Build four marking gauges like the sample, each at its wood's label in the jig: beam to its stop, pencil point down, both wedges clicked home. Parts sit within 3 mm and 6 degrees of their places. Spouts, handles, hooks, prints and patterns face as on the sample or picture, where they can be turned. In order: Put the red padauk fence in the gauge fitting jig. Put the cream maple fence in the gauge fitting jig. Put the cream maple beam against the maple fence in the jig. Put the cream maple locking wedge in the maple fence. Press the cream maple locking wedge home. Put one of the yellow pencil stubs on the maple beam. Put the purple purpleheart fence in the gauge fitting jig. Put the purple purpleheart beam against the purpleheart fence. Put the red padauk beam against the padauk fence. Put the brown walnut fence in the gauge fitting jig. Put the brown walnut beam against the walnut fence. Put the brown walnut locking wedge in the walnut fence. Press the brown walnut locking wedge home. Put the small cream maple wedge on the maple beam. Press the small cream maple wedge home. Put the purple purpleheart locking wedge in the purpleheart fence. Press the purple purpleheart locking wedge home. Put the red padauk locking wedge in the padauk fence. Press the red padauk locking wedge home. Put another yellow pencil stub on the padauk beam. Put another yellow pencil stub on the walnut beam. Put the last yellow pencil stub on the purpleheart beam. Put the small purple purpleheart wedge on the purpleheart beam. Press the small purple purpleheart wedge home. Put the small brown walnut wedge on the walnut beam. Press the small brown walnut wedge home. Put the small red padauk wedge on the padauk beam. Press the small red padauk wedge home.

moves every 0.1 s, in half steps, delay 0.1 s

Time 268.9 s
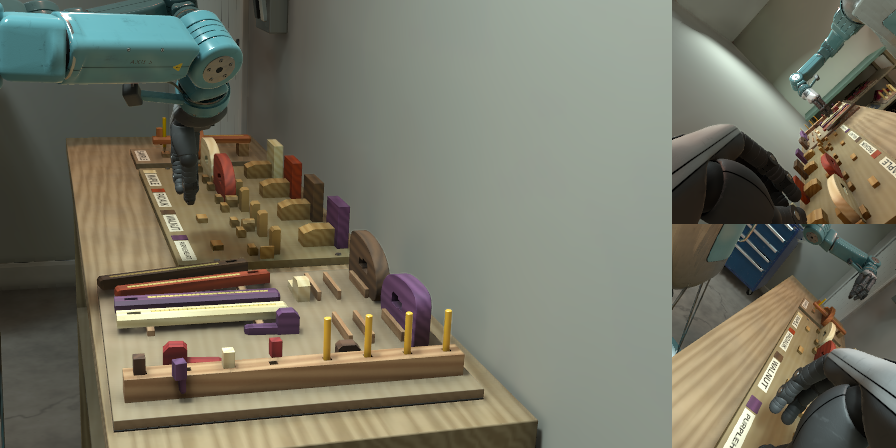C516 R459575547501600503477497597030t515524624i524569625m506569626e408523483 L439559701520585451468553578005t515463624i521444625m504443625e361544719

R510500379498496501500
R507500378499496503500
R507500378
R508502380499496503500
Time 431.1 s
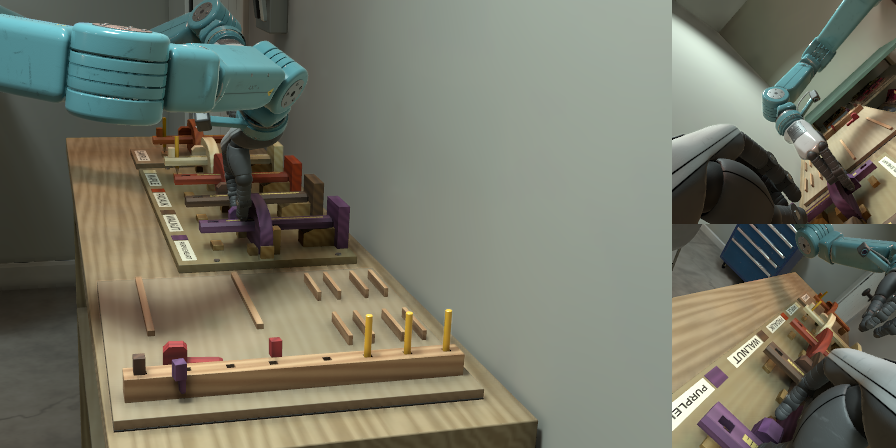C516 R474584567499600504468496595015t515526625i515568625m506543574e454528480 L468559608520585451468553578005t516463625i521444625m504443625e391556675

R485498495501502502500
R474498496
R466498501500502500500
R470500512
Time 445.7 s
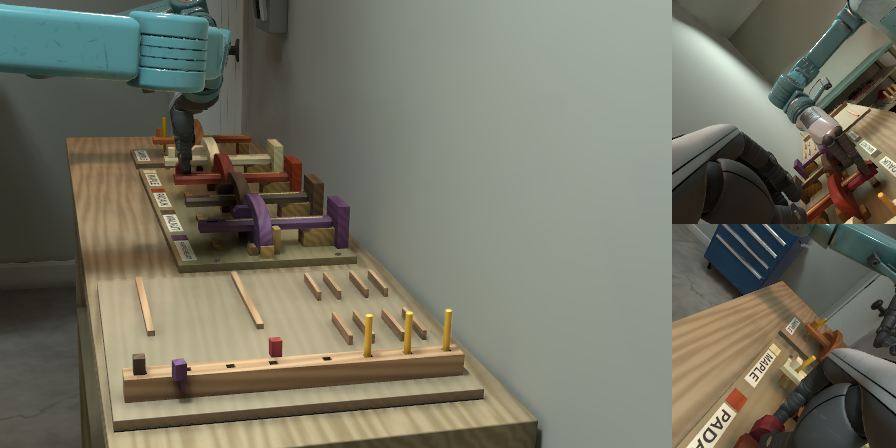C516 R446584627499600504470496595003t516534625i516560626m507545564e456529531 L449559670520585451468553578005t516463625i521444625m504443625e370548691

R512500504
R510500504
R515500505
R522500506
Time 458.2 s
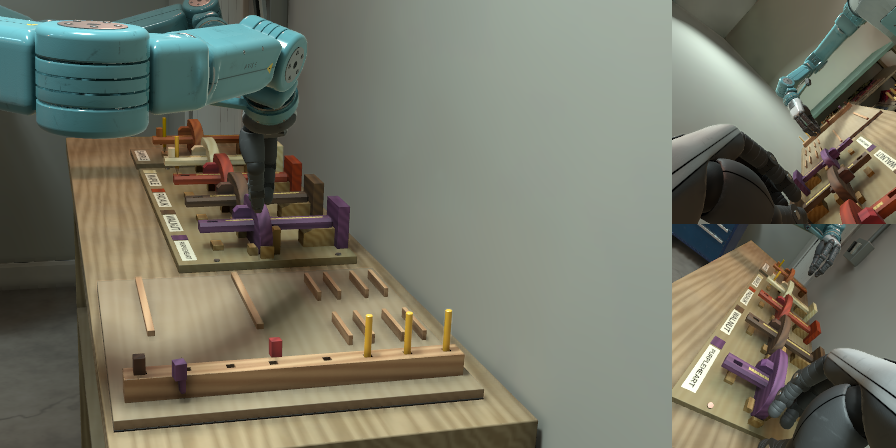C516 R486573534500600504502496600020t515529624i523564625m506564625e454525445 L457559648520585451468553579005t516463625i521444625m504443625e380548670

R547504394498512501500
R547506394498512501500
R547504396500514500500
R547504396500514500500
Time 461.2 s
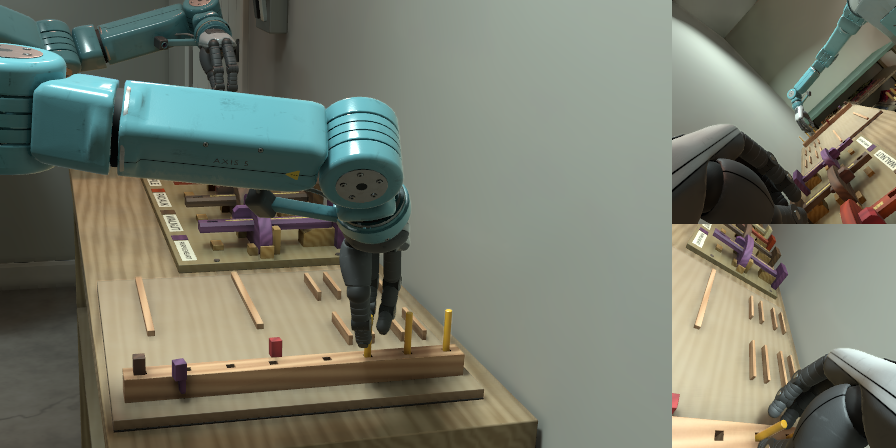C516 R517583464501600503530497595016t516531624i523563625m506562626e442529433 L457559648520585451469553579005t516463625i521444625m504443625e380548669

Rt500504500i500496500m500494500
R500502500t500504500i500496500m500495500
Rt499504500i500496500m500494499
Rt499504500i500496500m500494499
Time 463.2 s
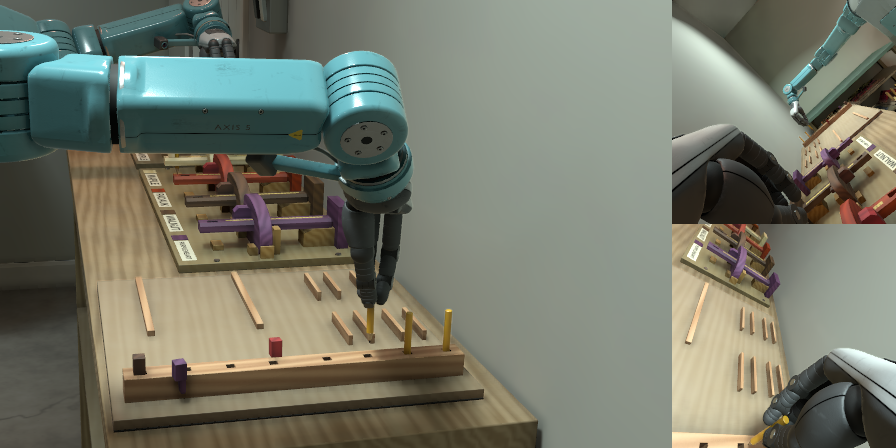C516 R516573465501600503530497595000t515540625i524554625m506550625e441526432 L457559649520585451468553579005t516463625i521444625m504443625e379548670

R474460558500490500500 L473500570500498500500
R464462580500488500500e496484495 L469498580
R458472596500486500500e503486501 L470500578
R455484601503484501500e509492507 L479500559
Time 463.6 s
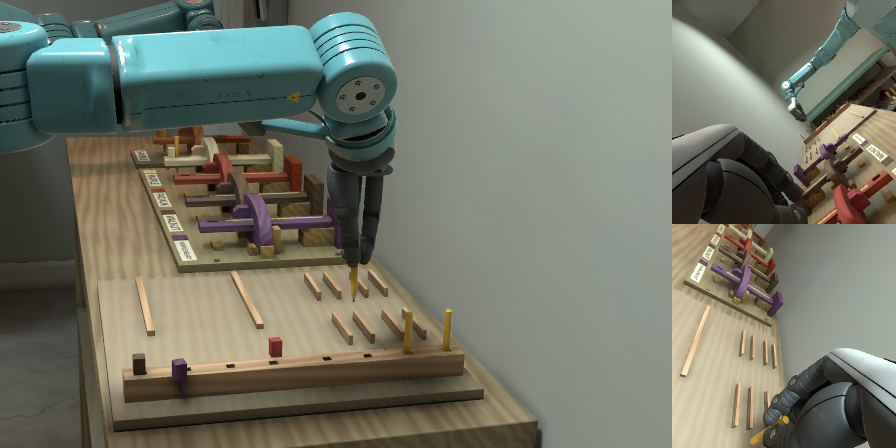C516 R510566479501600502523497597000t515540625i524554625m506550625e441523431 L451559664520585451468553578005t516463625i521444625m504443625e380544671

R456494603503482501500 L487500536
R456500603501484502500 L494502516
R454500604500484500500
R454500604502484499500
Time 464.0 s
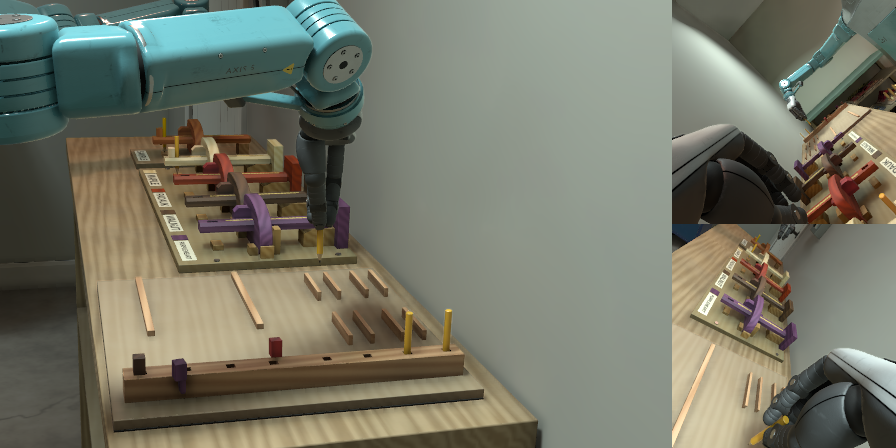C516 R501565500501600503511497599000t515540625i524554625m506550625e444523434 L449559670520585451468553578005t516463625i521444625m504443625e381542671

R454500604503484501500e528496530
R455500601501484502500
R456500603500484500500
R454500604500484500500
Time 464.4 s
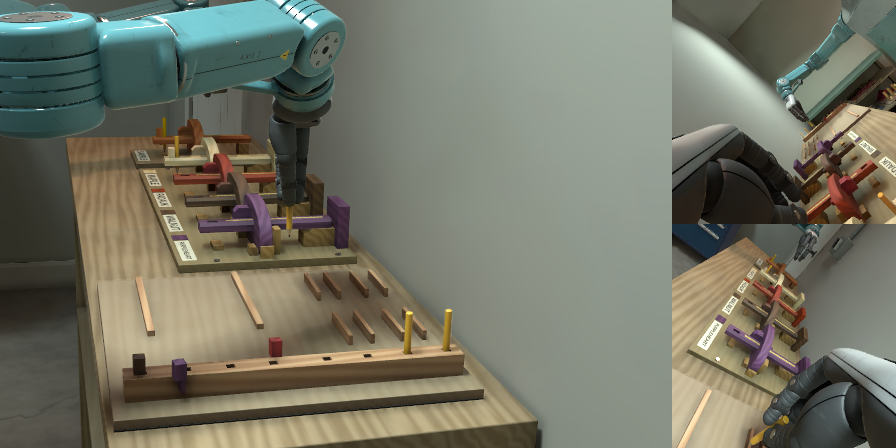C516 R491565522500600503500497600000t515540625i524554625m506550625e451523442 L449559670520585451468553578005t516463625i521444625m504443625e381542671

R454500604502484499500
R454500602502486499500e536492561
R456500603500488500500e537490567
R456500603500490500500e535490574
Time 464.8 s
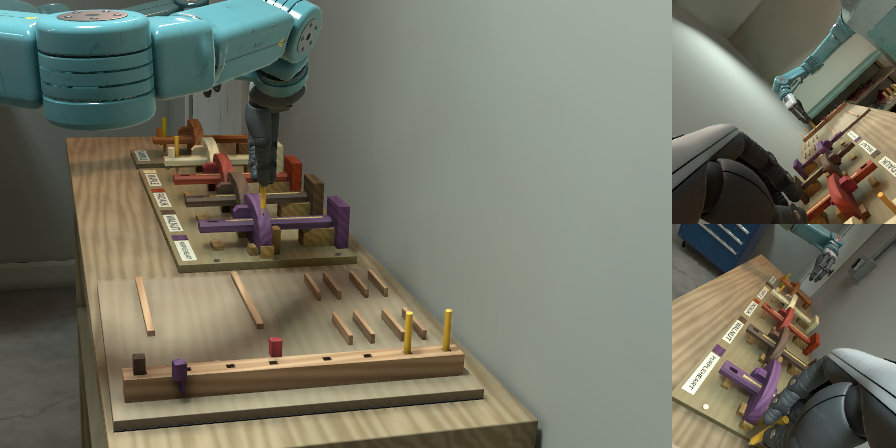C516 R482565543500600503489497599000t515540625i524554625m506550625e459521455 L449559670520585451468553578005t516463625i521444625m504443625e381542671

R454500604501492502500e531494578
R454498604503492501500e525492581
R454500602502492499500
R455502601502494499500
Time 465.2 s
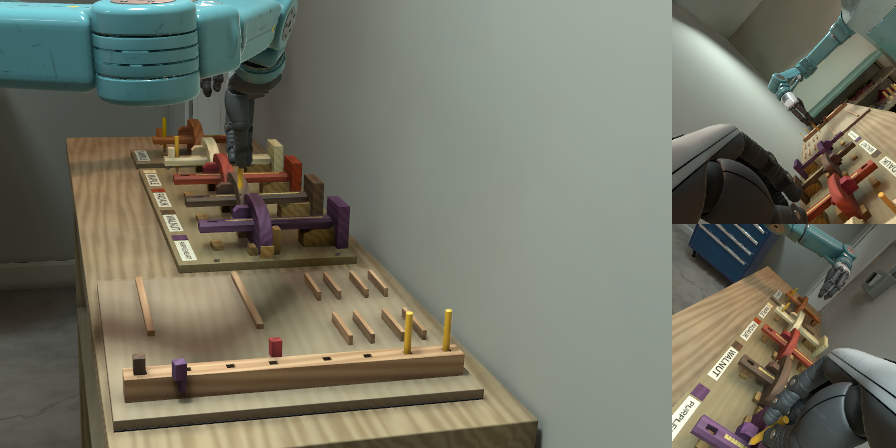C516 R472565565499600503483497598000t515540625i524554625m506550625e465520473 L449559670520585451468553578005t516463625i521444625m504443625e381542671

R456500603500494500500
R454500604500494500500
R454500604502494499500e499490600
R454500602502494499500
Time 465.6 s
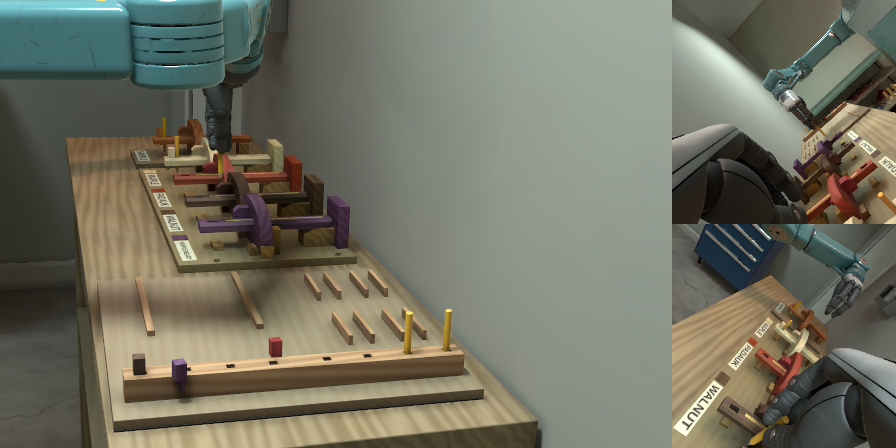C516 R463565586499600503478497598000t515540625i524554625m506550625e466519493 L449559670520585451468553578005t516463625i521444625m504443625e381542671

R455498601502492499500
R455500601500492500500
R457504598500494500500
R461516588502494499500e467506587
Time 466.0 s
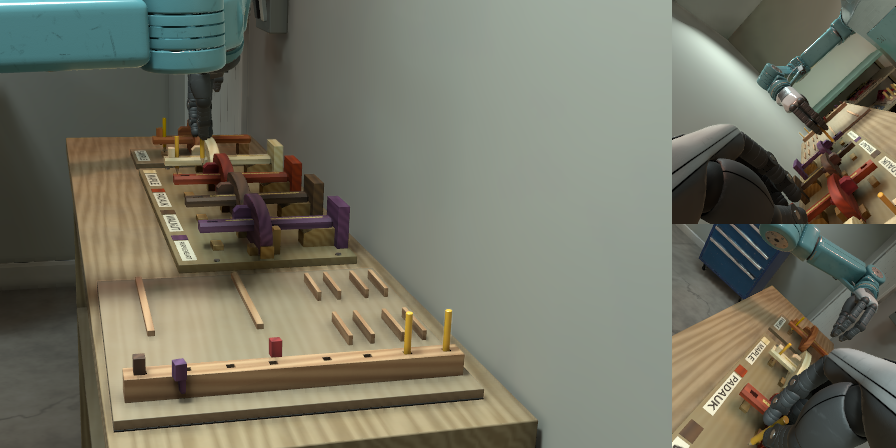C516 R454565608499600503473497596000t515540625i524554625m506550625e462520515 L449559670520585451468553578005t516463625i521444625m504443625e381542671

R469528571
R480532550502498499500
R486526530
R495514513
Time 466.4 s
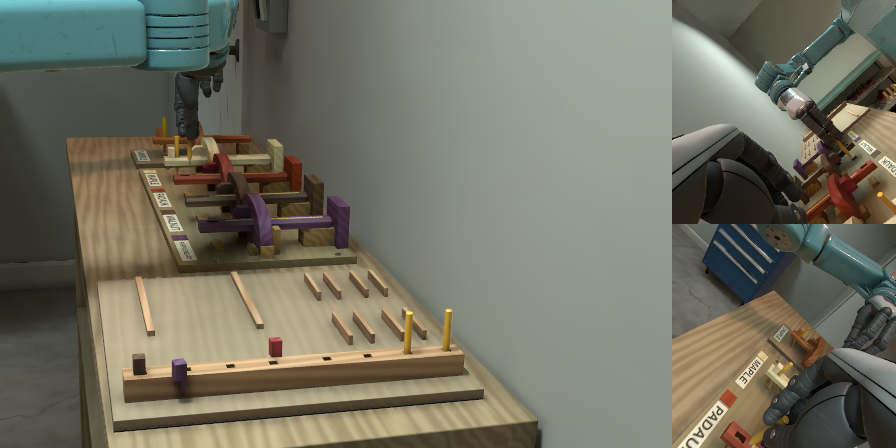C516 R448570621499600503471497596000t515540625i524554625m506550625e456523526 L449559670520585451468553578005t516463625i521444625m504443625e381542671

hold
hold
hold
R501504497503498503500
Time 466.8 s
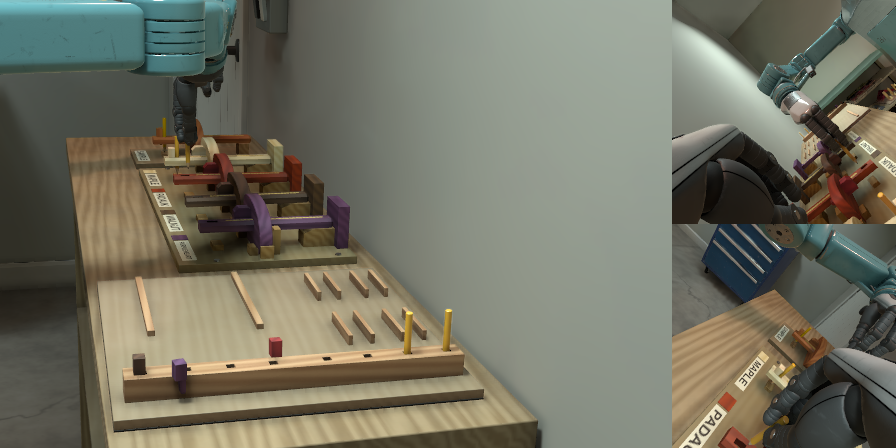C516 R447571622499600503471496596000t515540625i524554625m506550625e456523527 L449559670520585451468553578005t516463625i521444625m504443625e381542671

R503510497505498507500
R503516497
R502520499502500504500
R500522500
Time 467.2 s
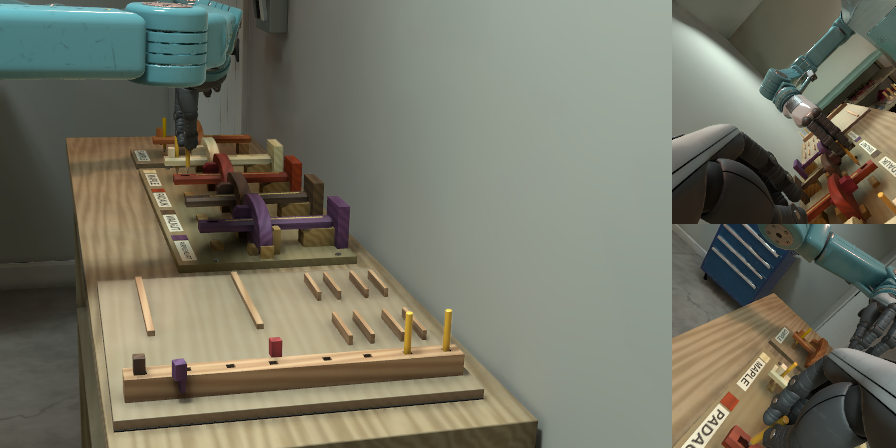C516 R448574622495600506470493595000t515540625i524554625m506550625e457526525 L449559670520585451468553578005t516463625i521444625m504443625e381542671

R500522500
R500526500
R500526500
R500522500
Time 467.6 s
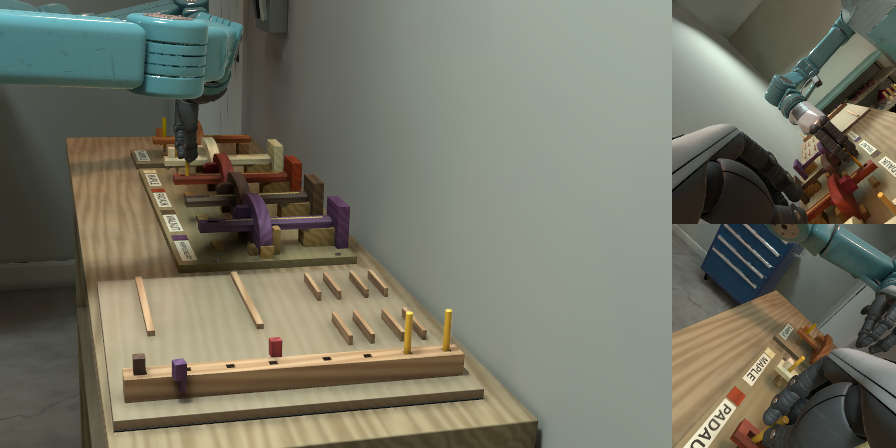C516 R448579622495600506470493595000t515540625i524554625m506550625e457530525 L449559670520585451468553578005t516463625i521444625m504443625e381542671

R500516500i499499500
Rt500498500i499501500m500503500
R500502500t500493500i500506500m500509500
Rt500490500i500508500m500513501
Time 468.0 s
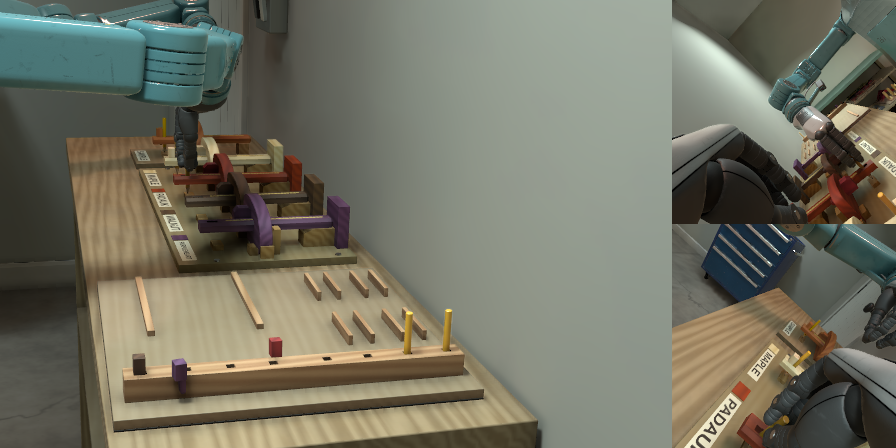C516 R448582622495600506470493595002t515538625i524557626m506553625e456531525 L449559670520585451468553578005t516463625i521444625m504443625e381542671

Ri500508500m500512501
hold
Ri500502500m500502500
hold
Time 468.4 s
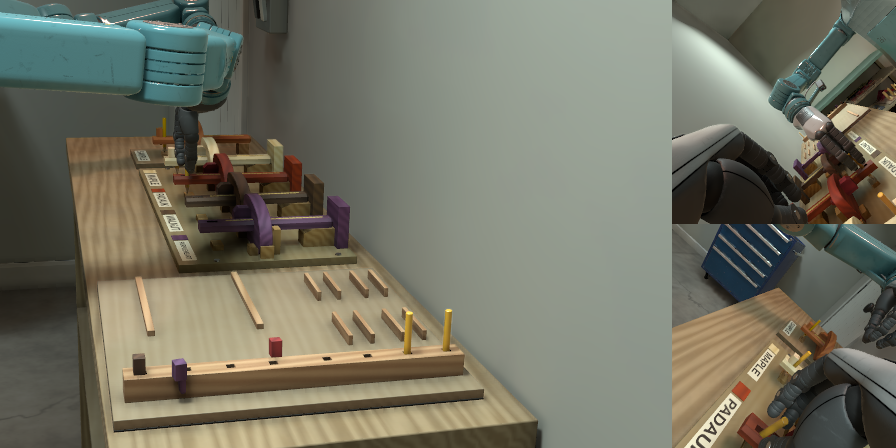C516 R448582622495600506470493595019t515530625i524564626m506565626e456531525 L449559670520585451468553578005t516463625i521444625m504443625e381542671

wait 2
R500484500
R500468500
R501452497e505468496
R504450490500502500500e509464490
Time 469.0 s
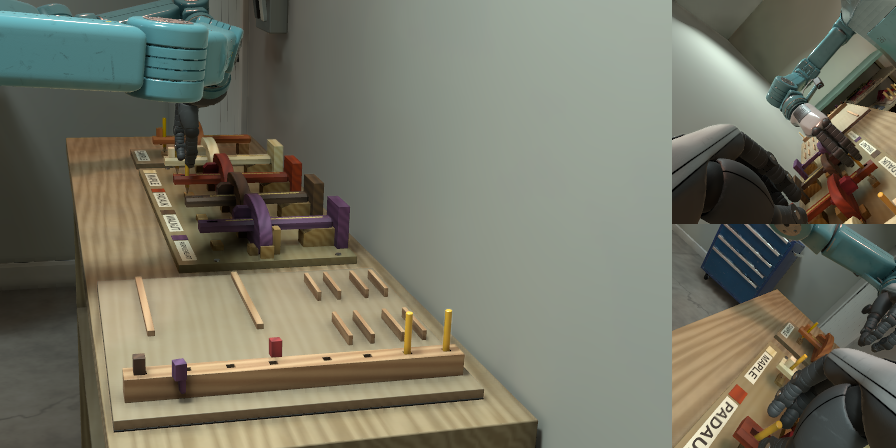C516 R448577622495600506470493595019t515530625i524564626m506564626e457528525 L449559670520585451468553578005t516463625i521444625m504443625e381542671

R516464472500506500500
R526486448500510500500
R539498423500514500500
R549500404500518500500e535484397
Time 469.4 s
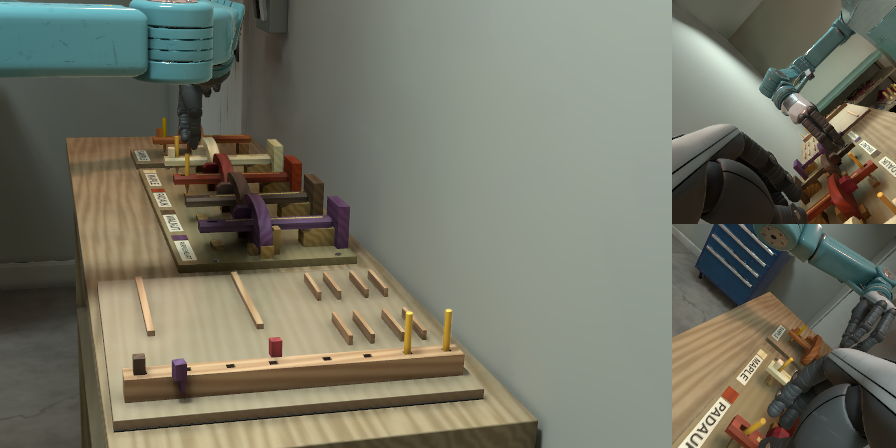C516 R452571614496600506475493597019t515530625i524564626m506564626e462524514 L449559670520585451468553578005t516463625i521444625m504443625e381542671

R553500393498520501500
R554500391498522501500t500499500
R555500393497522499500
R555500393497520499500e502490391
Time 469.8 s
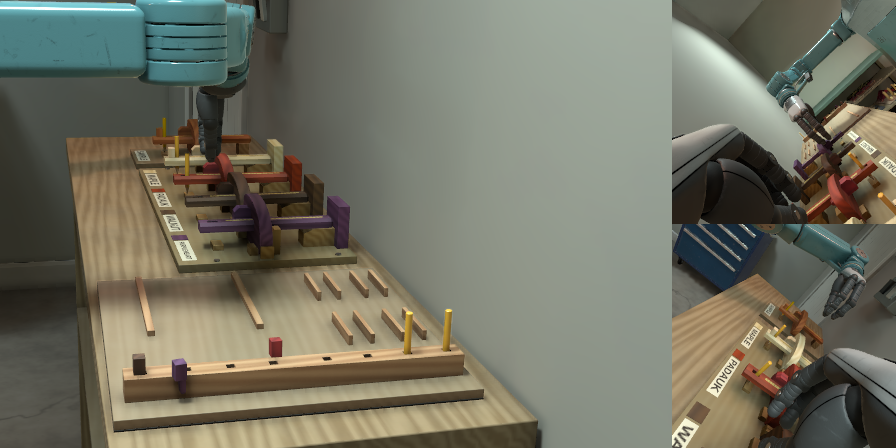C516 R463571592497600507490493599019t515530624i524564626m506564626e467521491 L449559670520585451468553578005t516463625i521444625m504443625e381542671

R555500393498520501500e494492398
R555502393498520501500e487496397
R555500393497522499500e481498402
R555500393497522499500e475500409
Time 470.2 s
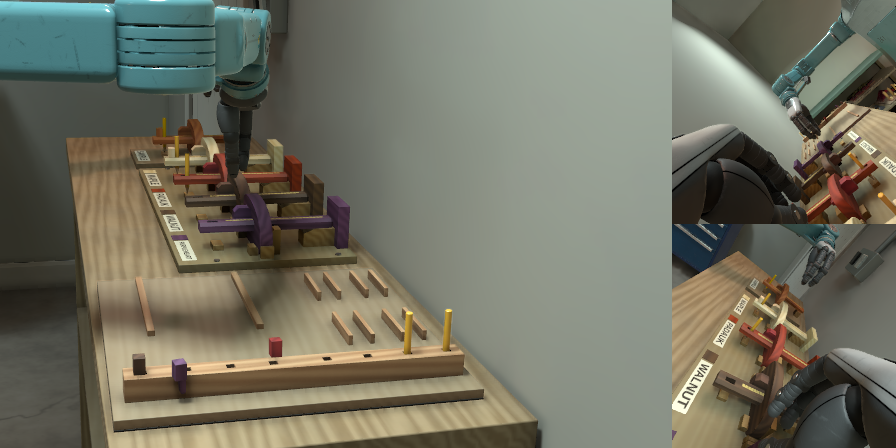C516 R474571569498600506505494600020t515530624i524564626m506564626e464520469 L449559670520585451468553578005t516463625i521444625m504443625e381542671

R556498394498520501500e469500411
R555502393498520501500e465502417
R555502393498520501500e464504424
R555500393497522499500e458504426
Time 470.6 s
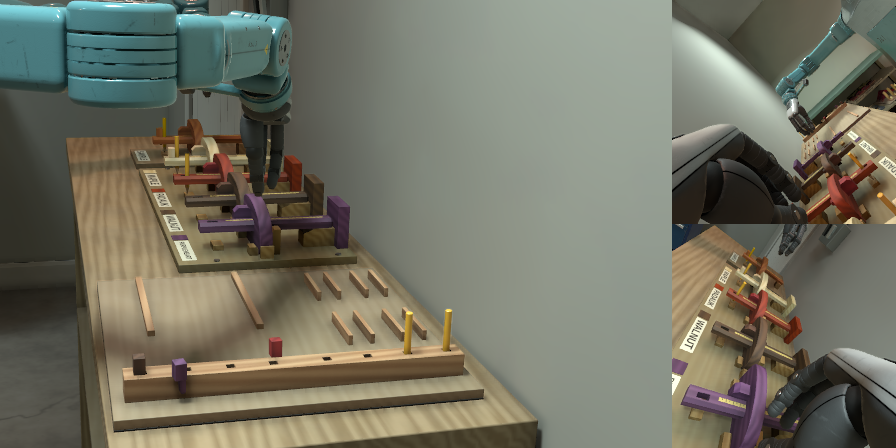C516 R486571547499600506520494598020t515530624i524564626m506564626e457521451 L449559670520585451468553578005t516463625i521444625m504443625e381542671

R555500393499522498500e457504433
R555498393499520498500e458502442
R555502393498520501500e462504451
R556500394498522501500e466504460
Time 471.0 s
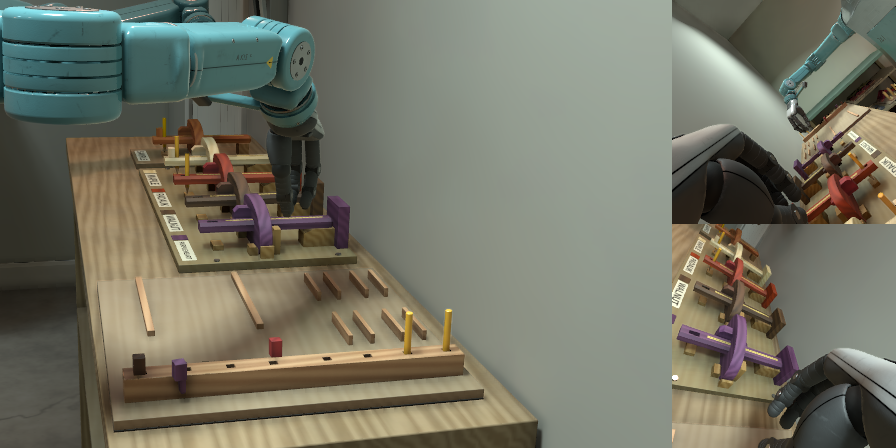C516 R497571524501600506534494594020t515530624i524564626m506564626e449522439 L448559670520585451468553578005t516463625i521444625m504443625e381542671

R556498394498522501500e465502463
R554500391498522501500e473502472
R555502393497520499500e475502476
R556502394497520499500e482502484
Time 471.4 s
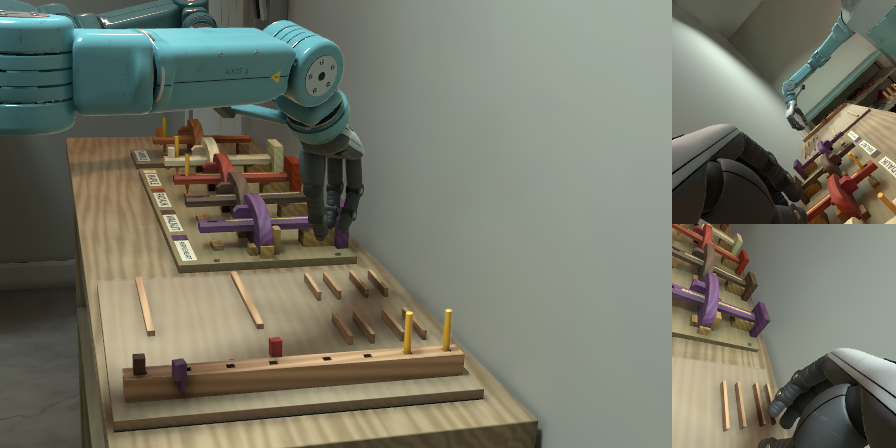C516 R508571502501600505549495587020t515530624i524564626m506564626e442522432 L449559670520585451468553578005t516463625i521444625m504443625e381542671

R555500393498522501500e486502488
R555502393498522501500e493504494
R551508399497520499500e497502497
R547516411499518498500
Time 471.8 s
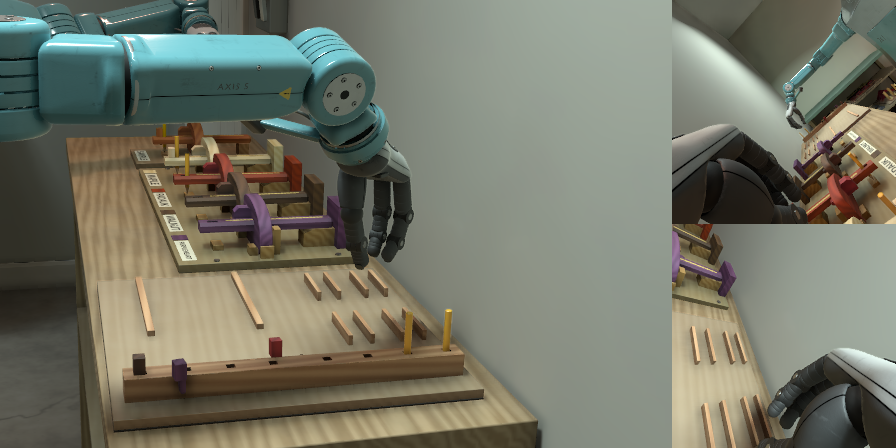C516 R520572480501600503561496579020t515530624i524564626m506564626e440523431 L449559670520585451468553578005t516463625i521444625m504443625e381542671

R535520433499514498500
R522524458497508499500
R509514481
R504506494500502500500
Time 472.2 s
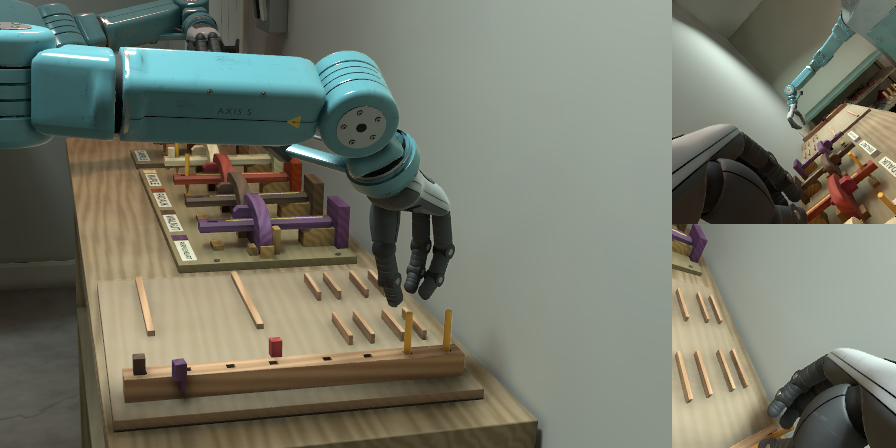C516 R526576467502600503567497574020t515530624i524564626m506564626e441524432 L449559670520585451468553578005t516463625i521444625m504443625e381542671

hold
hold
hold
R498506501
R498514501497500499500
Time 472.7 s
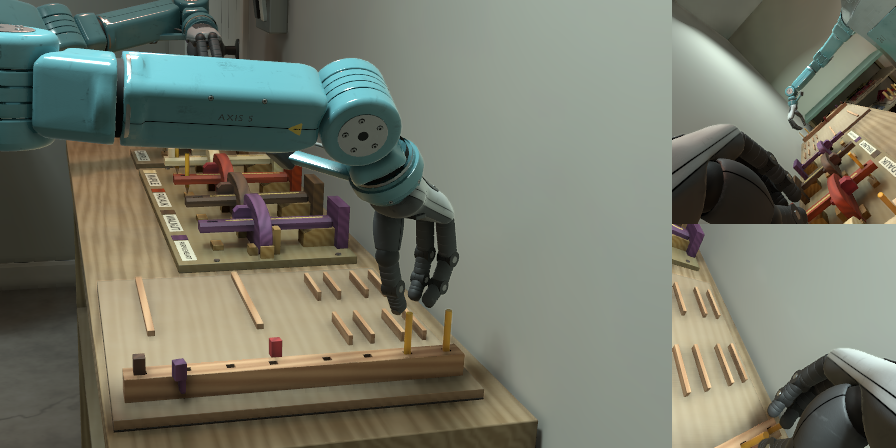C516 R526576467502600503568496573020t515530624i524564626m506564626e441524432 L449559670520585451468553578005t516463625i521444625m504443625e381542671

R500526500
R500532500
R500530500
R500520500
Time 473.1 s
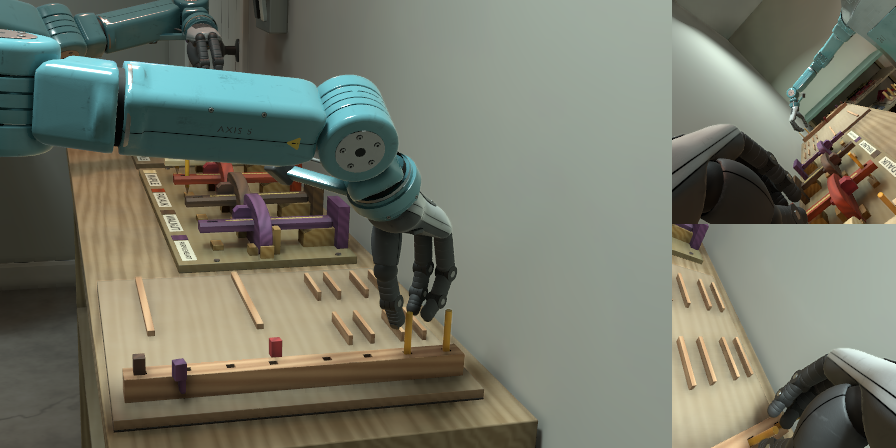C516 R526582467503600502568497573020t515530624i524564626m506564626e442526432 L449559670520585451468553578005t516463625i521444625m504443625e381542671

R500510500
hold
hold
Rt500503500i500496500m500496500
Rt500505500i500494500m500494500
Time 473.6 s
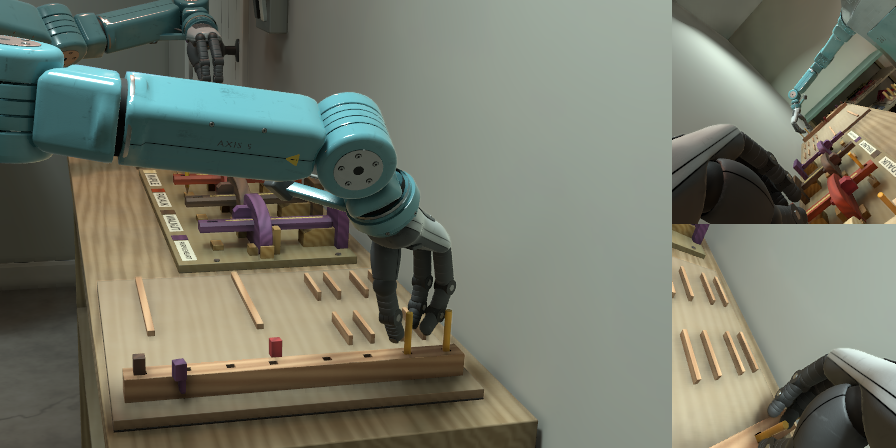C516 R526583467503600502568497573020t515530624i524564626m506564626e442526432 L449559670520585451468553578005t516463625i521444625m504443625e381542671

Rt500505500i500494500m500494500
Rt500505500i500494500m500494500
Rt500505500i500494500m500494500
Rt500505500i500494500m500494500
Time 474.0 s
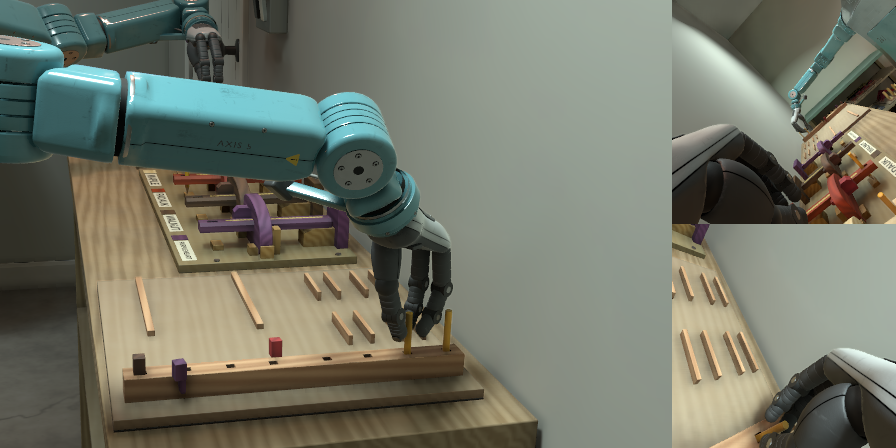C516 R526583467503600502568497573006t515536625i524557626m506557626e442526432 L449559670520585451468553578005t516463625i521444625m504443625e381542671

Rt500505500i500495500m500495500
Rt500505500m500497499
Rt500501499i499498499m500499499
hold
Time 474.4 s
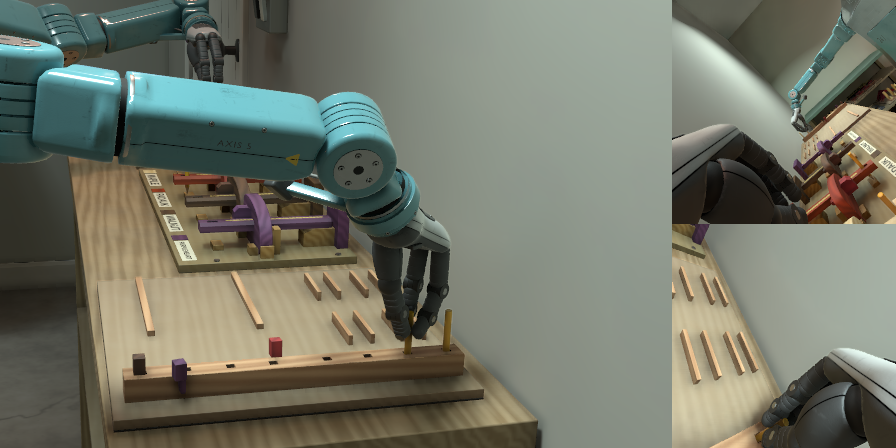C516 R526583467503600502568497573000t515540625i524552626m506552626e442526432 L449559670520585451468553578005t516463625i521444625m504443625e381542671

hold
R500492500
R500482500t500501500
R500468500
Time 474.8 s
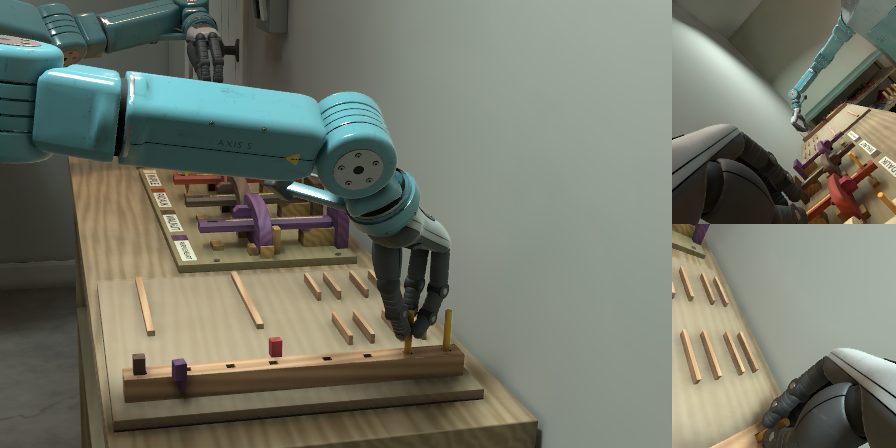C516 R526582467503600502568497573000t515539624i524552626m506551625e442526432 L449559670520585451468553578005t516463625i521444625m504443625e381542671

R500462500
R500466500
R500474500
hold
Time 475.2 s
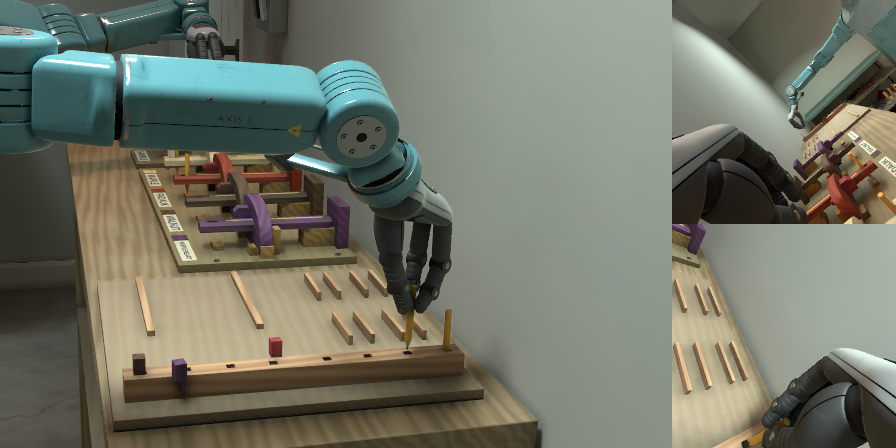C516 R526575467503600502568497573000t515539624i524552626m506551625e441524431 L449559670520585451468553578005t516463625i521444625m504443625e381542671

hold
hold
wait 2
R499500503
hold
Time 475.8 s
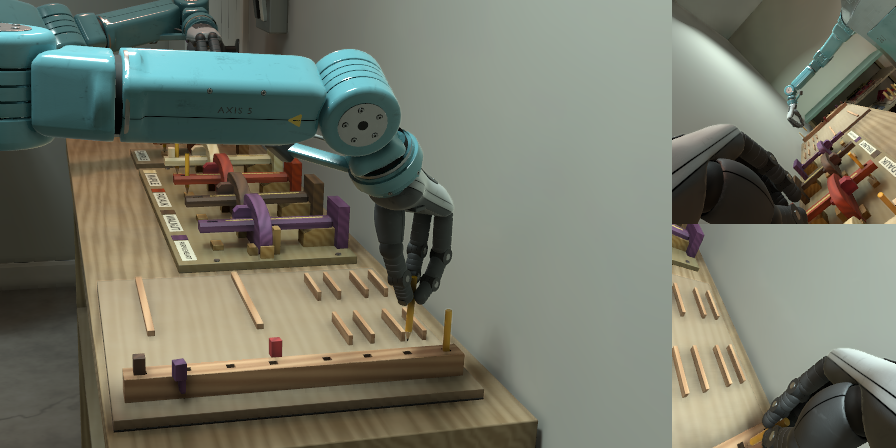C516 R526575467503600502568497573000t515539624i524552626m506551625e441524431 L449559670520585451468553578005t516463625i521444625m504443625e381542671

hold
hold
R496492506500498500500
R491484515
R484474530500496500500
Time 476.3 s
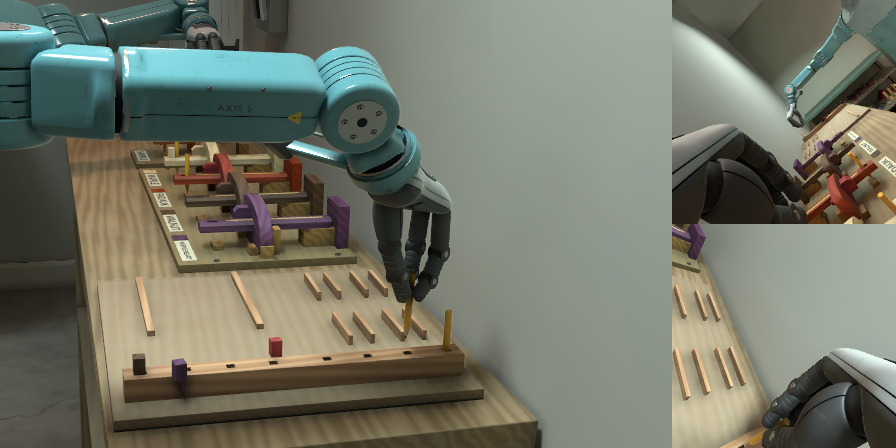C516 R525573469503600502567497574000t515539624i524552626m506551625e441524431 L449559670520585451468553578005t516463625i521444625m504443625e381542671

R475472545501494502500
R465480562501492502500e493488494
R458490576500492500500e493490494
R452498587500490500500e494494496
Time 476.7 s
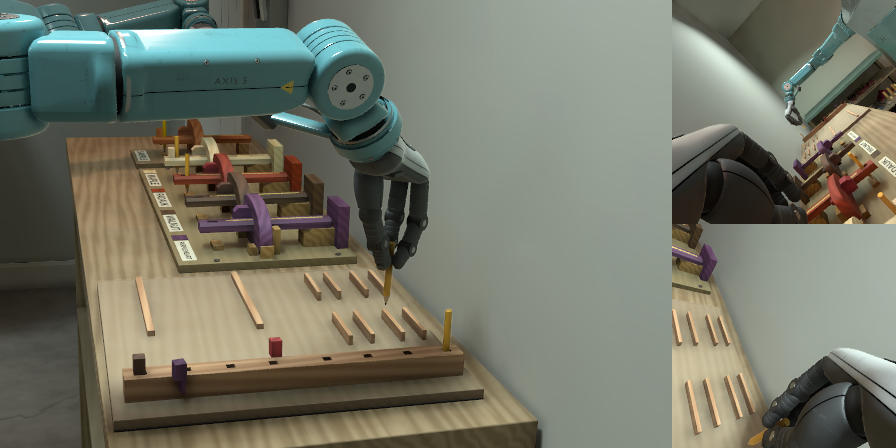C516 R519569481502600502563497577000t515539624i524552626m506551625e440522430 L449559670520585451468553578005t516463625i521444625m504443625e381542671

R446500594500488500500e503496503
R444500599502488499500
R444500599503488501500
R444500599501488502500
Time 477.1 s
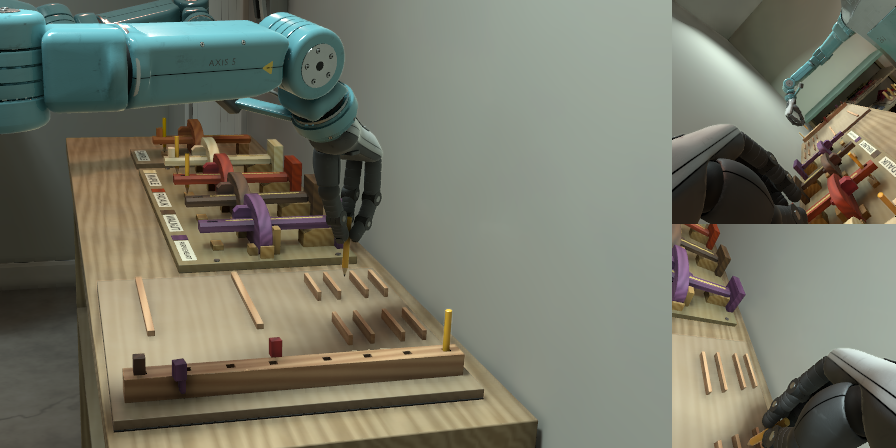C516 R507569501502600502557497582000t515539624i524552626m506551625e441521431 L449559670520585451468553578005t516463625i521444625m504443625e381542671

R445500601501486502500
R445500601500486500500e529490529
R446500598500488500500
R446500598502488499500
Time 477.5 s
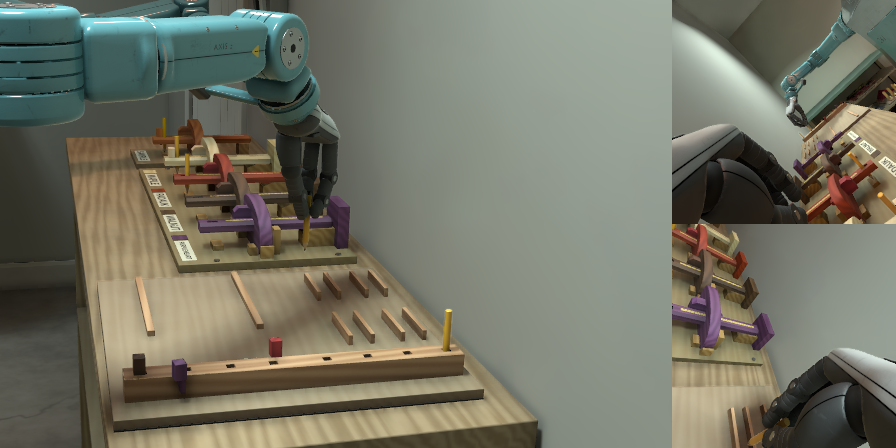C516 R496569522502600502549497587000t515539624i524552626m506551625e447520437 L449559670520585451468553578005t516463625i521444625m504443625e381542671

R444502599503488501500
R444500599501488502500
R444498599500488500500e541488563
R444500599500488500500e540486570
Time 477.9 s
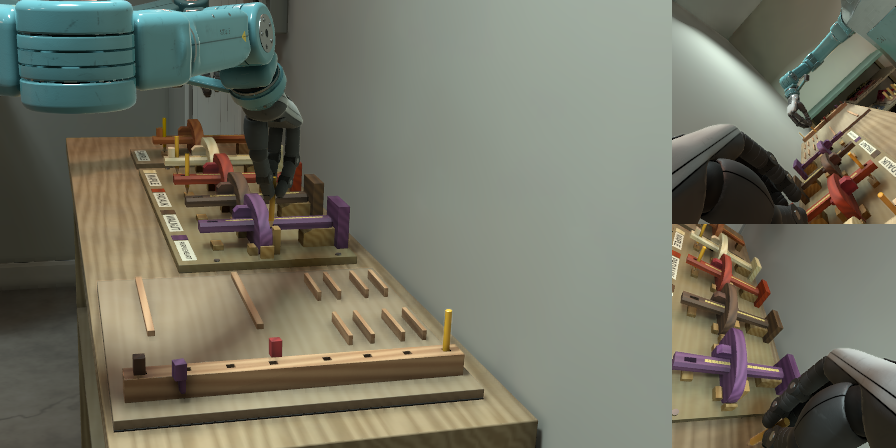C516 R484569542501600503542497591000t515539624i524552626m506551625e456519449 L449559670520585451468553578005t516463625i521444625m504443625e381542671

R446500598502488499500e537490573
R446500598502488499500
R446500598500488500500
R444500599500488500500
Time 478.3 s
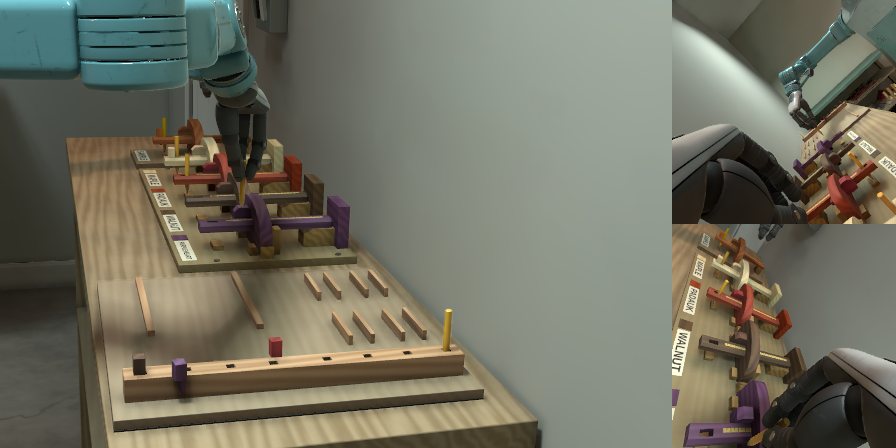C516 R473569563501600503534497594000t515539624i524552626m506551625e463517466 L449559670520585451468553578005t516463625i521444625m504443625e381542671

R443500597500488500500
R449500591502488499500e513492588
R455500584503490501500
R462502570503492501500
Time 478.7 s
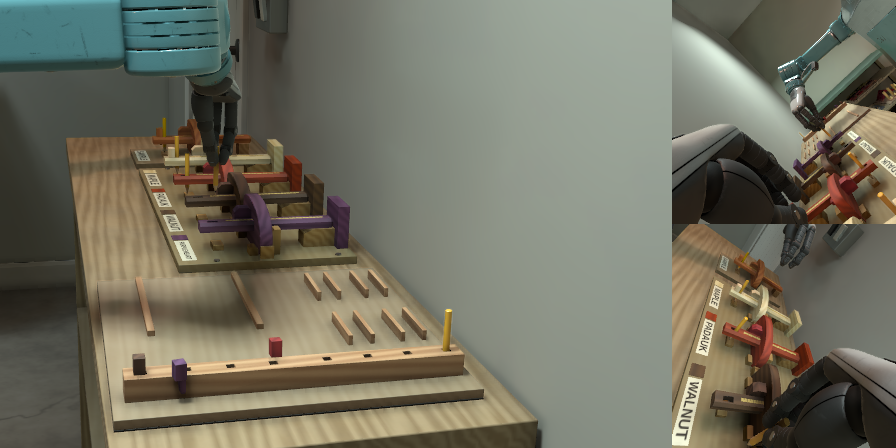C516 R462569582501600503526497597000t515539624i524552626m506551625e466516485 L449559670520585451468553578005t516463625i521444625m504443625e381542671

R468506554500494500500
R480512534500494500500
R487516521
R495512509
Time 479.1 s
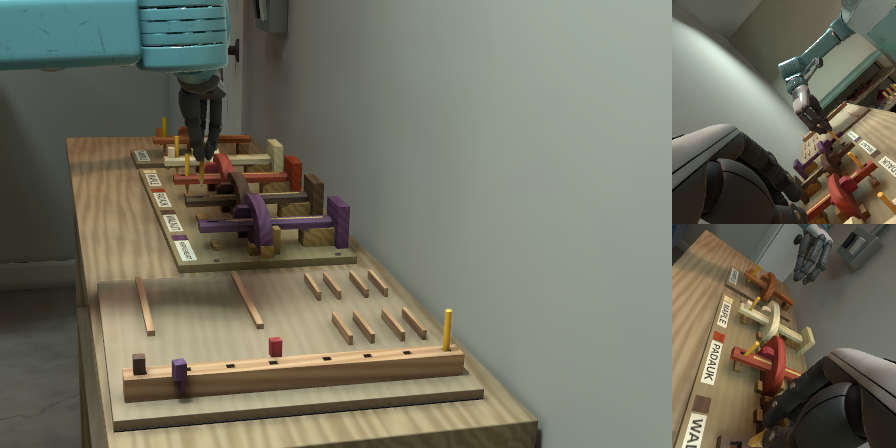C516 R457571591500600503522497598000t515539624i524552626m506551625e466518494 L449559670520585451468553578005t516463625i521444625m504443625e381542671

hold
hold
R500504496505500496500
R499510492508500494500
